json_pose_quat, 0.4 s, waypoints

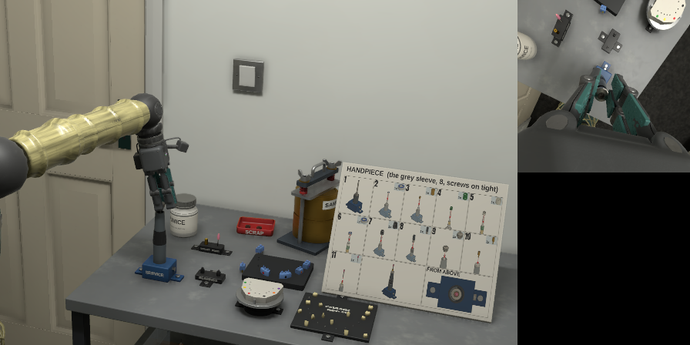R 637 -218 211, 22 -4 -98, -19 -98 0, 21. Base. Camera 561 -1902 896, 17 93 -34, 99 -16 5
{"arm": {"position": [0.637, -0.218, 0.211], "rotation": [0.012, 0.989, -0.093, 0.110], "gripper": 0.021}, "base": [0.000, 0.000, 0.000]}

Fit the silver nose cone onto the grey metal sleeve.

{"arm": {"position": [0.637, -0.219, 0.207], "rotation": [0.011, 0.989, -0.093, 0.112], "gripper": 0.000}}
